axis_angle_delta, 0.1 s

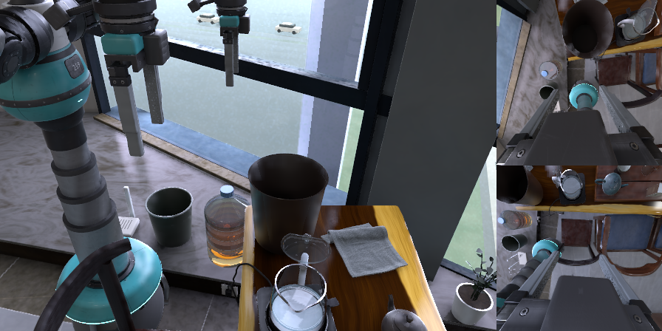R 398 -387 532, 0 0 -100, 0 -100 0, 80. L 462 18 468, 0 0 -100, 0 -100 0, 80. Camera 582 -824 780, -8 82 -56, 100 10 0

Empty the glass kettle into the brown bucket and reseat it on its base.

right position: 0.0 0.0 -2.0; rotation: 0.16 0.98 0.14 0.1
left position: 0.0 0.0 -2.0; rotation: 0.42 0.89 0.16 0.1
